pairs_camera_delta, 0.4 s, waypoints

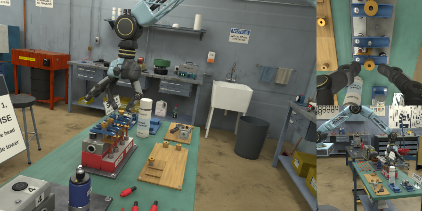R -135 -1 855, -13 95 27, -96 -19 19, 31, tips 0 -28 176, 30 124 157, 0 26 178, -30 124 157. Camera 415, 12 -96 -27

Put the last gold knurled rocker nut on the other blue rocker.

position x=+35 y=-29 z=-28 rotation rx=+1.7 ry=-12.8 rz=-3.4 grip=+1 thumb thumb_x=+0 thumb_y=+0 thumb_z=+0 index index_x=+0 index_y=+0 index_z=+0 middle middle_x=+0 middle_y=+0 middle_z=+0 ring ring_x=+0 ring_y=+0 ring_z=+1
